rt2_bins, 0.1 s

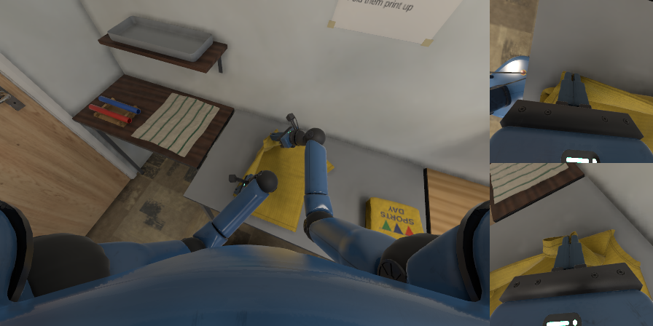R 646 -137 117, 53 55 -64, 72 -69 0, 4. L 398 28 52, 18 45 -87, 93 -37 0, 4. Base. Head 0 60. Camera 97 0 821, 50 0 -87, 0 -100 0

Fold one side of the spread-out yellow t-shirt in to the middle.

0 130 132 130 126 130 132 255 129 130 128 126 130 128 240 128 128 128 128 128
